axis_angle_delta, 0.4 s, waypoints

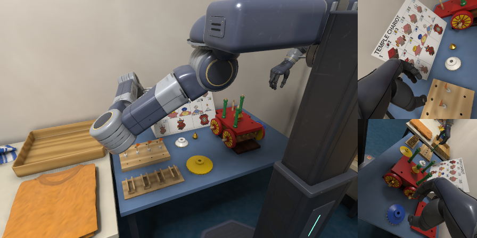R 424 -420 242, 0 0 -100, 0 100 0, 39, tips 15 20 124, 24 74 126, 7 73 125, -10 41 66, -22 39 59. L 471 301 176, 0 0 -100, -75 66 0, 36, tips 15 -21 125, 24 -72 125, 6 -72 125, -10 -41 66, -21 -39 60. Base. Camera -343 458 625, 82 -30 -49, -35 -94 -2

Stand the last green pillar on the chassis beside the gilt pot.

right position: 0.0 0.0 0.0; gripper: 3.9; thumb: 0.0 0.0 0.0; index: 0.0 0.0 0.0; middle: 0.0 0.1 0.0; ring: 0.0 0.0 0.0; little: 0.0 0.0 0.0
left position: 4.3 15.2 -3.5; rotation: -0.01 -0.03 1.00 11.7; thumb: 0.0 0.1 0.0; index: 0.0 0.1 0.0; ring: 0.0 0.0 -0.1; little: 0.0 0.0 -0.1
base: 0.0 0.0 0.0
